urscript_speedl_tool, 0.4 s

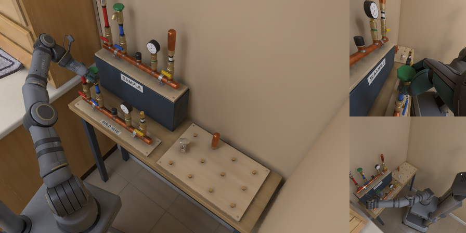R -298 864 883, 44 83 35, 64 -2 -76, 22, tips 14 21 104, 18 56 106, 2 56 105. Base. Camera 1105, 3 78 62, 100 -4 0

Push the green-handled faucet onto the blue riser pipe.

speedl(in_tool([-0.001, 0.000, -0.004, 0.00, 0.00, 0.00]), a=5)
rq_move(156)
set_thumb([-0.003, -0.012, 0.000])
set_index([0.000, 0.010, 0.000])
set_middle([0.001, 0.008, 0.000])
set_base([0.000, 0.000, 0.000])
